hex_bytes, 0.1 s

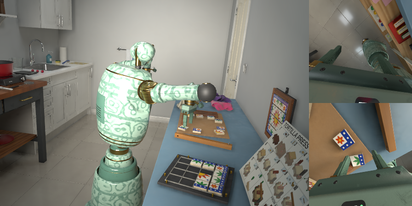R 240 505 1431, 1 100 0, -57 0 -82, 66. L -45 403 1936, 0 100 0, 44 0 -90, 110. Base. Camera 569, 2 26 96, 100 -7 0

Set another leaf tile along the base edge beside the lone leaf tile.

7877BC81F7F77FE81966B800800800800800800000800800800
